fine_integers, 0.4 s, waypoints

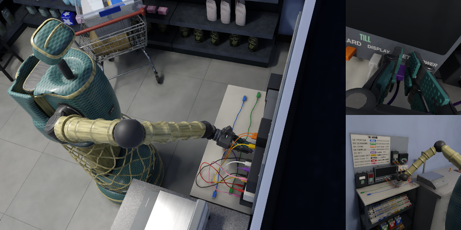R 937 16 99, 95 -1 -32, -1 -100 1, 15. Base. Camera 1036 -681 1503, -31 46 -83, 92 35 -15
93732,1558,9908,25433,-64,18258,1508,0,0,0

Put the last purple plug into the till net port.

94497,1553,9866,25435,-57,18271,0,13,5,6
